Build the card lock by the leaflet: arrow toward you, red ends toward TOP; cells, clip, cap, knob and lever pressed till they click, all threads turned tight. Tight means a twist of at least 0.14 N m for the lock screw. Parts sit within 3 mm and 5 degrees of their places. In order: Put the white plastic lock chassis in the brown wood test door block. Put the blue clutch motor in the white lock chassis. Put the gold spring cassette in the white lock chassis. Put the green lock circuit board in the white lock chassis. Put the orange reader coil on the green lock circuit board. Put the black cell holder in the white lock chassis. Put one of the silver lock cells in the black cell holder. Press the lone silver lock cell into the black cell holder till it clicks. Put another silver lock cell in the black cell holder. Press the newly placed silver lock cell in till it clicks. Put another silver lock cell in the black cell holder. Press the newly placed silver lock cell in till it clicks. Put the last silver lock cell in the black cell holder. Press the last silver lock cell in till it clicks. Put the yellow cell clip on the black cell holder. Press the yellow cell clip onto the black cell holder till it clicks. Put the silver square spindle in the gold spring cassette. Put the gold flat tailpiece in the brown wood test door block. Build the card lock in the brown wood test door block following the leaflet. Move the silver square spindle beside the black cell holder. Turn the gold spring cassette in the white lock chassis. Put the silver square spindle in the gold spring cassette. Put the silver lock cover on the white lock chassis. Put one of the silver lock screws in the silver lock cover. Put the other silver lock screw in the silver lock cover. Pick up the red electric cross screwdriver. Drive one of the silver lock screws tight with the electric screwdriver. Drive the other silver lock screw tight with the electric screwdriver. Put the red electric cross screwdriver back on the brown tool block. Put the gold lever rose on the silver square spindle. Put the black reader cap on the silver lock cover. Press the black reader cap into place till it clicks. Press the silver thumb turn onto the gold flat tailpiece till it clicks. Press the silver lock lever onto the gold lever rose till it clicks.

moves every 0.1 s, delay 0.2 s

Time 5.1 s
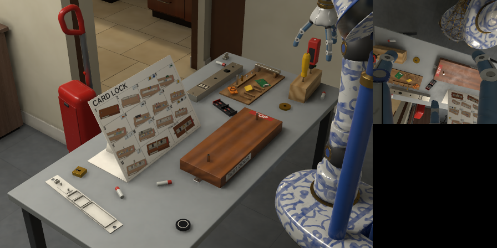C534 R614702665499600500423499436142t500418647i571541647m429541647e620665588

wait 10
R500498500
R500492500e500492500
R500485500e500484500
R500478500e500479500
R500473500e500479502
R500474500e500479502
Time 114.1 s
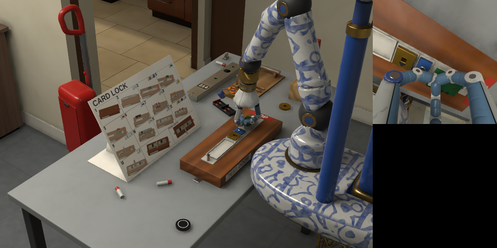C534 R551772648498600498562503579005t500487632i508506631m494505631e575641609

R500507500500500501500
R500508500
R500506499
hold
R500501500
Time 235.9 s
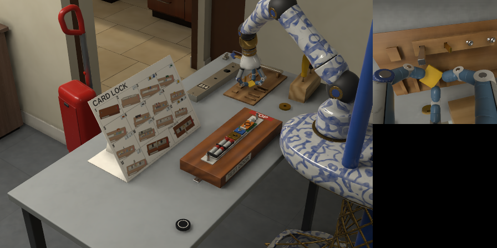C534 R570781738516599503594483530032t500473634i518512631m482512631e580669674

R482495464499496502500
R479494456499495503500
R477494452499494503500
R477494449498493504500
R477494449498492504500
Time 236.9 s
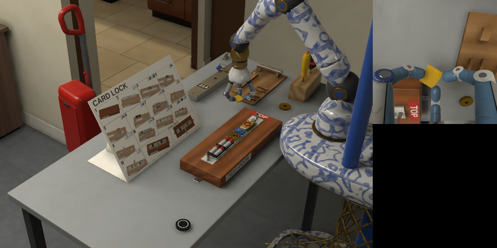C534 R550776696504600502587495550031t500473634i518512631m482512631e582652650

R483494448496490505500
R484494447496490505500
R485494446496491504500
R486494446496491504500
R487494446495491504500
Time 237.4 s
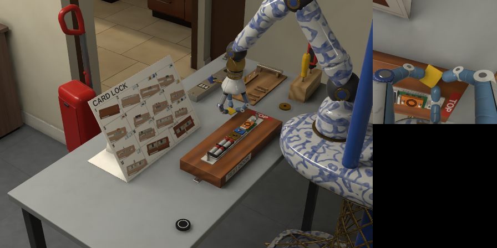C534 R540773665496600495576506565031t500473634i518512631m482512631e586647640

R489495446495491504500
R489495446496492503500
R489495446496493503500
R489496448497494502500
R490497451497495502500
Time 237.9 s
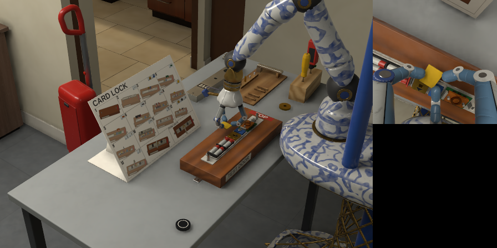C534 R533770637491599488565515575031t500473634i518512631m482512631e589645632

R493501461498496502500
R495505474498498501500
R498505487
R499502496
hold
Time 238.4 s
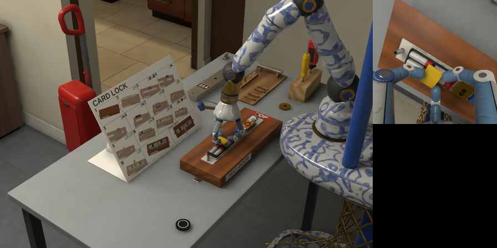C534 R530771620490598485560518578031t500473634i518512631m482512631e587645627

hold
R500501501499500501500
R500503502
R500504503
R500504502500499501500
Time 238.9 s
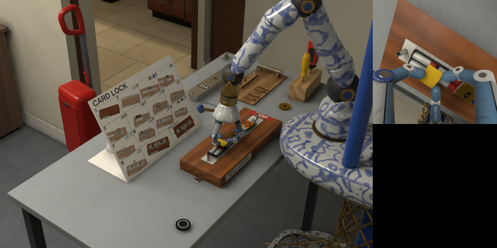C534 R530772619489598484560519578031t500473634i518512631m482512631e586646627

R500503501
R500502500
R500501500
R500501500
hold
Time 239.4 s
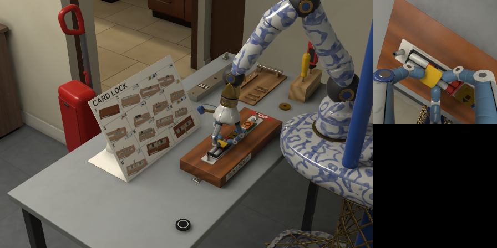C534 R530773620489598484559520578031t500473634i518512631m482512631e585646628

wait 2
Rt500504497i499498499m501498499
Rt500500499i505501501m496501501
Rt500497500i508503502m492503502
Rt500497500i509503502m491503502
Rt500497499
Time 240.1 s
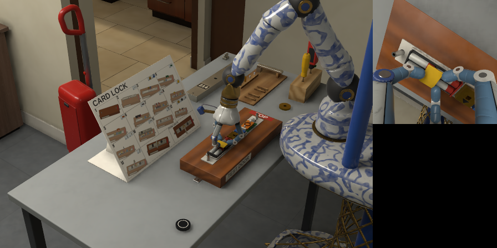C534 R530774620489598484559520578034t500472633i519513631m481513631e585646628

Rt500499499i503501500m497501500
R500499500
R500498500
R499496498504500497500
R497495497509500493500i499500500
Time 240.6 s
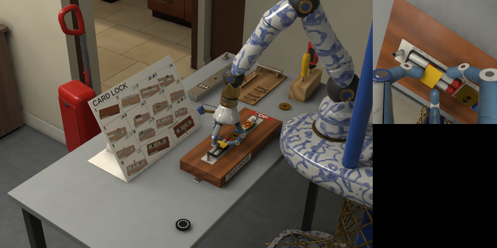C534 R530773620489598484559520578046t500469632i527515632m473515633e586646628

R496495495512500491500
R496495496511500492500
R498496498507500495500
hold
R500499500501500500500
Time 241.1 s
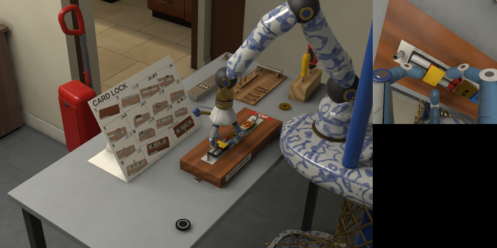C534 R528771619500600498560501580046t500469632i526515632m473515633e583648618

Rt500501500i498499500m503499500
Rt500503500i496498500m504498500
Ri496498500m504497500
Rt500504500i496498500m504497500
Rt500505500i496497500m504497500
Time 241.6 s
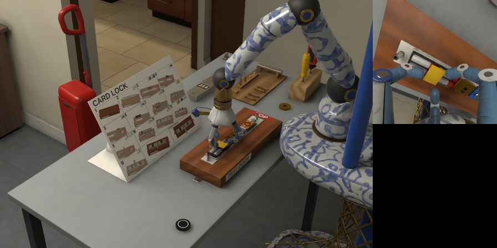C534 R528771619501600500560500580041t500471632i524514632m476514633e584648617

Ri496497500m505498500
Rt500503500i496497500m505498500
Rt500503500i496498500m505498500
Rt500503500i496498500m504497500
Rt500504500i496498500m504497500
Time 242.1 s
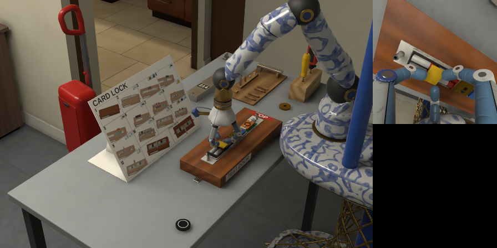C534 R528771619501600500560500580026t500477632i518510632m483510633e584648617

Rt500504500i496498500m504497500
Rt500504500i496498500m505497500
Rt500504500i496498500m505498500
Rt500504500i496497500m505497500
Rt500504500i496497500m505497500
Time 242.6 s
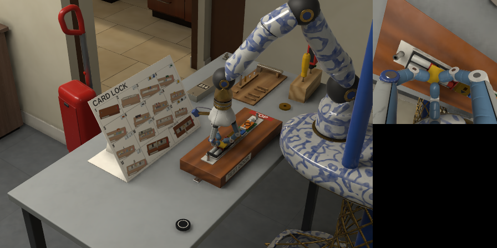C534 R528771619501600500560500580015t500482633i513508632m488507633e584648617

Rt500504500i496497500m505497500
Rt500505500i496498500m505497500
Rt500505500i496498500
Rt500505500i495498500
Rt500505500
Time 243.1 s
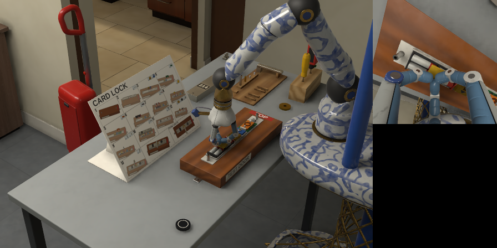C534 R528771619501600500560500580002t500489633i508504633m494503634e584648617

R500501500t500503499i498499498m503499498
R501505500t500503498i495497496m506497496
R501509500
R500511500t500503498m505497496
R499511500
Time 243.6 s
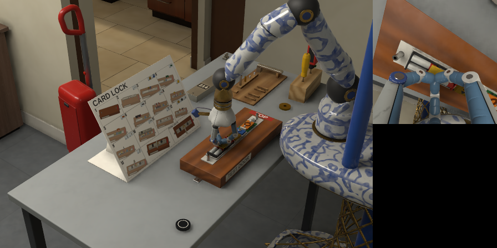C534 R529772619501600500560500580000t500492633i507504634m494503634e582648617

R499511500t500506496i490495494m509495494
R499508500t500509494i486492490m513492490
R500501500t500505496i491495493m508495493
R499492500t500498499i500501498m499500498
R499484500t500493501i506504500m493504500
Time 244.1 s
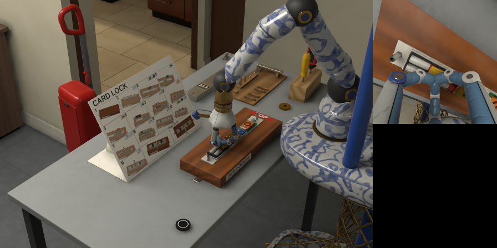C534 R529773619500600500560500580000t500493631i506503632m495503632e582649617

R500480501t500493502i507504501m493504501
R501487501
Ri503502501m497502501
Rt500499500
hold
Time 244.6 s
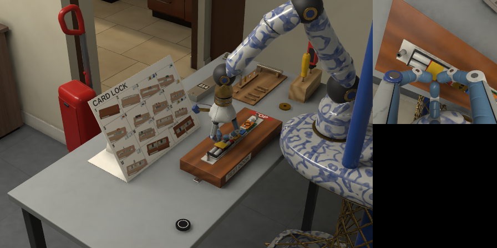C534 R528767619500600500560500580012t500486633i512507632m488507633e586646618

R500500502t500498500i502501500m498501500
R502500512t500496500i503502500m497502500
R506500525500499500500t500497500
R509500539500498500500
R510500549500497500500
R512500555500497500500
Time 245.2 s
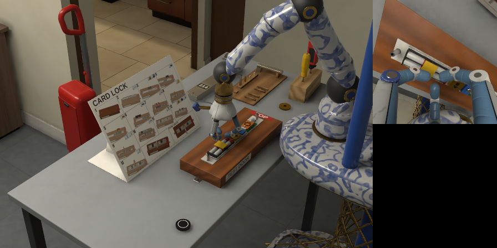C534 R530767626501600500559500581020t500482633i515509632m485509633e587645622

R512500556501497500500
R513500555501497500500
R513501555500497500500
R513501556500497500500e501502527
R512500557501497500500
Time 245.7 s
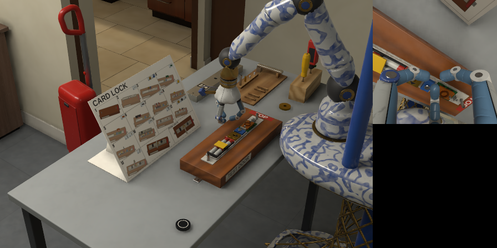C534 R536767654500600500555500584021t500482633i516509633m484509633e588645633

R512500557501497500500
R512500556501497500500
R512500557501497500500
R513500556500497500500
R513500556500497500500
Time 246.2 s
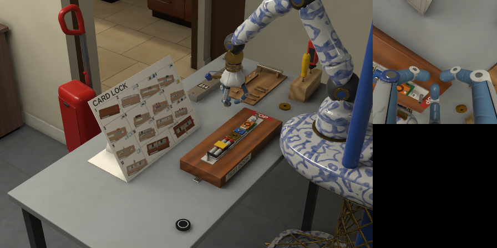C534 R543768683500600500550500587021t500482633i516509633m484509633e588648647

R512500556501497500500
R512500556501497500500
R512500556501497500500
R513500556501497500500
R513501555501497501500
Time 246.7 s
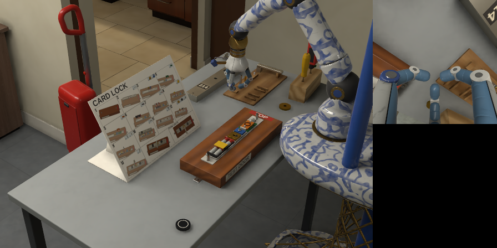C534 R550768712500600499545501589021t500482633i516509633m484509633e587655662

R512502553501498501500
R511503550501498500500
R508506539501498500500
R506508527
R503506513
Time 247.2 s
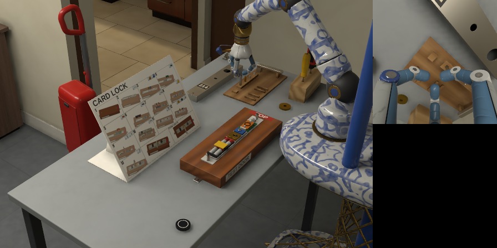C534 R556769741500600499540501592021t500482633i516509633m484509633e588665677

hold
hold
hold
hold
hold
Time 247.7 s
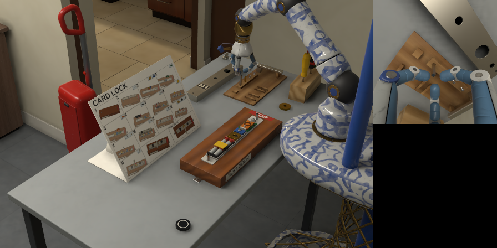C534 R557771744500600500540500592021t500482633i516509633m484509633e588667680

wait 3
R500507499499501500500
R501514498499502500500
R502518499
R501515499
R500509499
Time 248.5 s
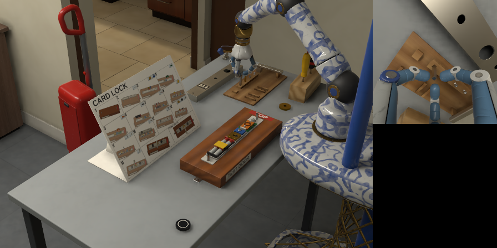C534 R557775743500600499542501591021t500482633i516509633m484509633e587669681

R500503500
hold
Rt500504500i498499500m503498500
Rt500506500i496497500m505497500
hold
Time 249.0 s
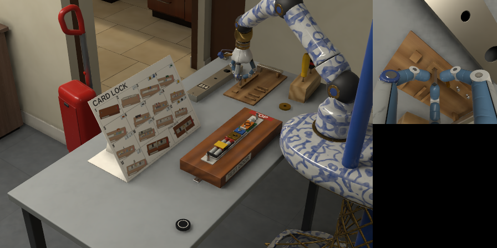C534 R557778743500600499542501591020t500482633i516509633m485509633e586670681

Rt500505500i496497500m505497500
Rt500505500i495498500m505497500
Rt500505500i495498500m505497500
Rt500500499i498499499m502499498
Rt500502497i496498496m505497495
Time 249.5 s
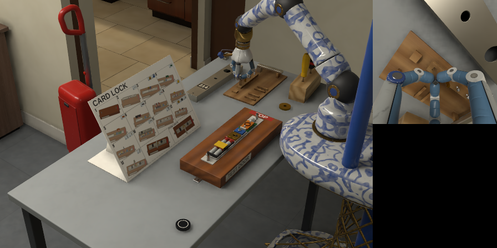C534 R557778743500600499542501591007t500490634i511506634m490506634e586670681

Rt500503496i495497495m506497494
hold
Rt500503498
hold
R500498500
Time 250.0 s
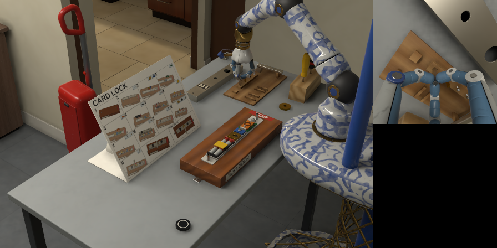C534 R557778743500600499542501591006t500490632i510505632m491505632e586670681

R500493500
R500488499
R500485499
R500486500
R500491501
hold
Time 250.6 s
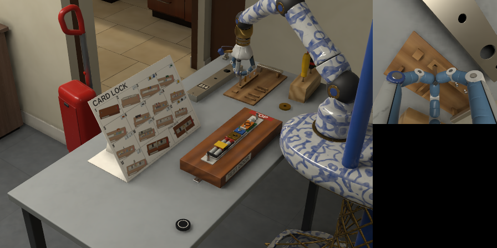C534 R557772743500600499542501591006t500490632i510505632m491505632e587668680

hold
hold
R499498486
R496497471
R494495456501501500500
R493494449
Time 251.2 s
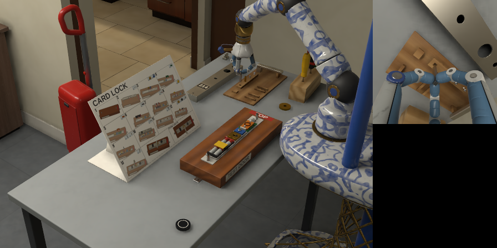C534 R557771740500600499542501591006t500490632i510505632m491505632e587664676

R492493443
R492493441500500500500
R491493441500501500500
R491493440
R491493441500501500500
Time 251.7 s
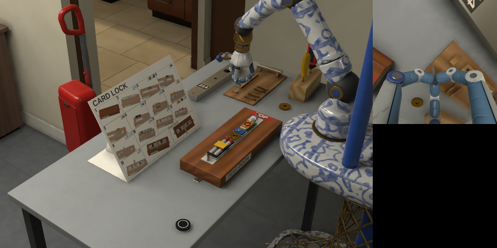C534 R553768712499600502543499590006t500490632i510505632m491505632e589651658

R492493441
R492493442
R492493441
R492493441500501500500
R492493441
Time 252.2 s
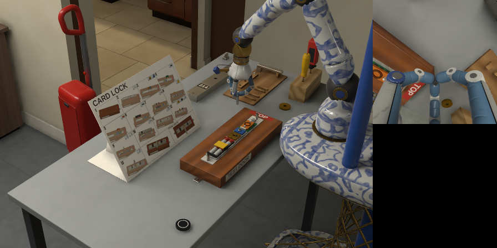C534 R548765682499600502544498590005t500490632i510505632m491505632e594643641

R492493441500501500500
R492494441
R492495443
R492497447500501500500
R494501458
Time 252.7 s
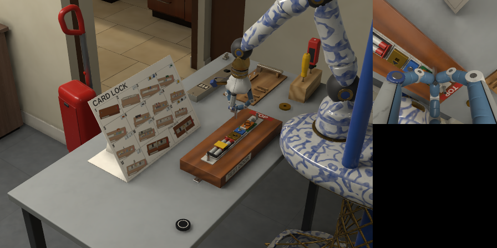C534 R543761648499600504545497589005t500490632i510505632m491505632e599640629

R496505470
R498504485
hold
R500500500
hold
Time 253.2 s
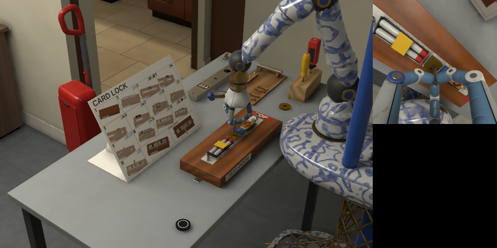C534 R541762635499600504546497589005t500490632i510505632m491505632e598640625

hold
hold
R500501500499499500500
R500502500
R501502500
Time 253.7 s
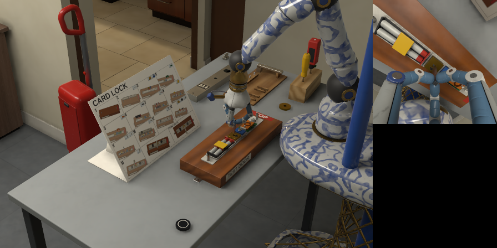C534 R541762635499600503546498589005t500490632i510505632m491505632e598640625

R501503500500499500500
R501505500t500502499i494499497m505497497
R500507500
R500505500
hold
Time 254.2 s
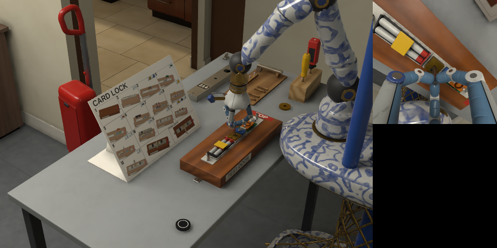C534 R541765635499600503545498590006t500490632i510506632m491505632e596641626

hold
R500503500
R500507500i496498497m504498497
R500506500t500501500i499499499m502499499
Rt500499500i501500500m499500500
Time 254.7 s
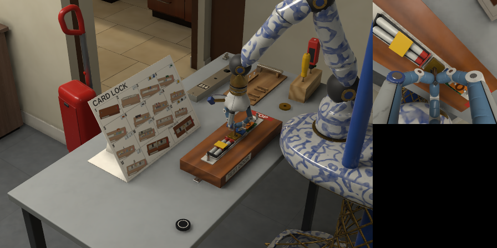C534 R541767635499600503545498589006t500490632i510506632m490505633e594641626

Rt500498500i501501500m499501500
Rt500498500i501501500m498501500
Rt500497500i502502500m498501500
Rm498501500
Rt500498500m498501500
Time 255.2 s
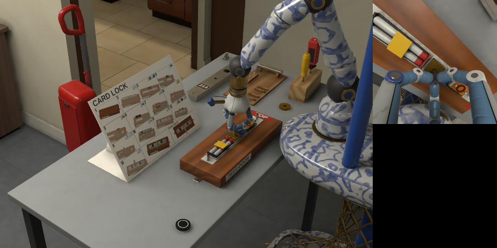C534 R541767635499600503545498589011t500487633i512507632m488506633e594642626

Rm499501500
Rt500499500
Rm500501500
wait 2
R500489500
R501479502
R503475510500501500500
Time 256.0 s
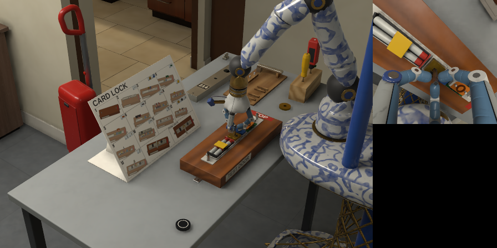C534 R541766635499600503545498589015t500485632i513508632m487508633e595641626

R504477521500502500500t500497500i502501500m498501500
R506484537499504499500
R509492550499506499500t500498500
R510497557500508500500
R510499558500509500500
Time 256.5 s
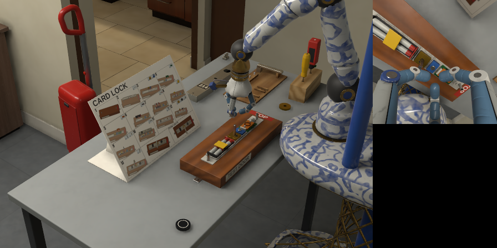C534 R544756649499600502549499587019t500482633i515509632m485508633e602639629

R511500558500510499500
R510500558500511499500
R510500558501511500500
R510500557501512500500
R510500556500512500500
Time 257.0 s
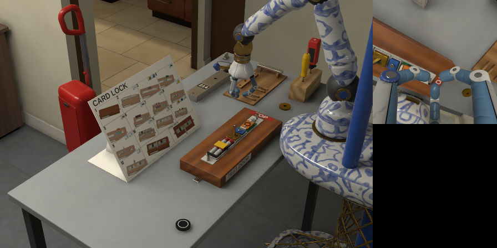C534 R550756679500600501564500577019t500482633i515509633m485509633e598641638

R510500558500512500500
R510500558500512500500
R511500558500512500500
R510500557500512500500
R510500557501512500500
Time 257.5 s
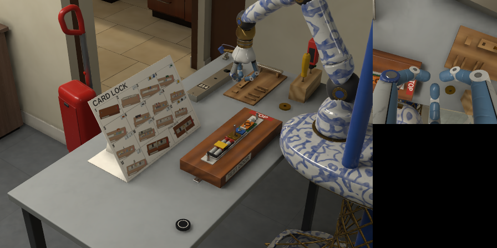C534 R555756709500600500579500561019t500482633i515509633m485509633e591647652

R511501557501511501500
R510504556501509501500
R510510556500508500500e496528539
R509518553500508500500
R507530542501506501500
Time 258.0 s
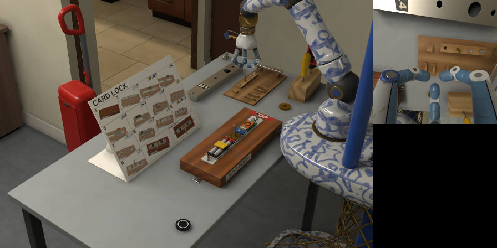C534 R561758738500600499589500545019t500482633i515509633m485509633e587660670

R504539528
R501537514501501501500
R500530505
R500517500
R500506499501500500500
